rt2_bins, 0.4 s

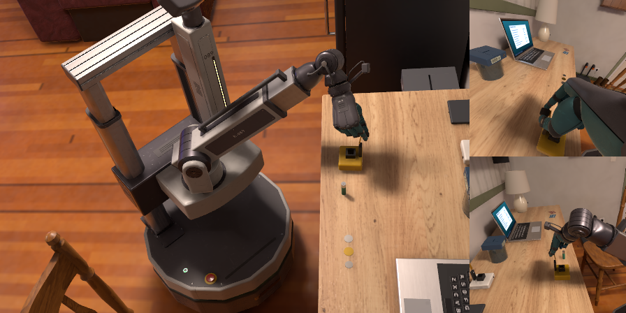R 483 345 130, 33 29 -90, 66 -75 -1, 0, tips 15 35 122, 16 64 122, 7 33 74, -8 29 68, -17 31 60. Camera 1198 -440 1336, -58 29 -76, 61 77 -17

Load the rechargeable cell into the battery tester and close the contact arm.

0 130 128 134 128 126 128 252 128 125 128 127 131 128 128 128 128 128 128 128 128 128 128
